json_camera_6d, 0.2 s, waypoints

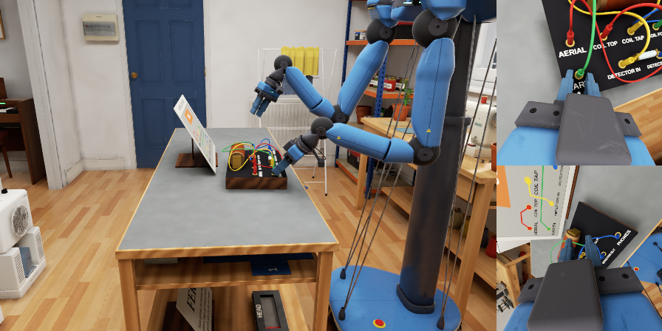R 34 -225 1560, -48 84 26, 74 23 63, 24. L 108 15 1333, -62 62 48, 39 -29 87, 25. Base. Camera 493, 1 -95 -31
{"right": {"position": [0.034, -0.225, 1.560], "rotation": [-0.470, -0.499, 0.728, 0.738, 0.229, 0.634], "gripper": 0.024}, "left": {"position": [0.108, 0.015, 1.333], "rotation": [-0.682, -0.729, 0.065, 0.393, -0.290, 0.873], "gripper": 0.025}, "base": [0.000, 0.000, 0.000]}

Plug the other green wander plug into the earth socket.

{"right": {"position": [0.034, -0.225, 1.560], "rotation": [-0.470, -0.499, 0.728, 0.739, 0.229, 0.634], "gripper": 0.024}, "left": {"position": [0.123, -0.007, 1.319], "rotation": [-0.681, -0.730, 0.064, 0.394, -0.291, 0.872], "gripper": 0.025}, "base": [0.000, 0.000, 0.000]}
